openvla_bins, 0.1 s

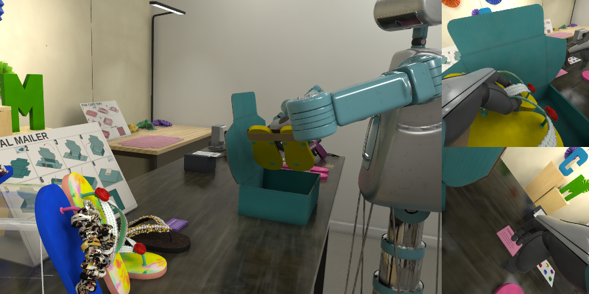R 188 35 1652, 3 98 20, -100 1 8, 45, tips 15 16 125, 21 76 126, 4 76 125. L 200 -2 1256, 14 76 64, 93 12 -34, 0, tips 16 -49 121, 21 -57 123, 4 -40 122. Base. Camera 1337, 4 -98 -19

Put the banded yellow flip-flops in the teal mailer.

114 131 135 128 128 128 102 128 125 128 128 126 128 128 126 128 128 128 128 128 128 128 0 128 128 128 128 128 128 128 128 128 128 128 128
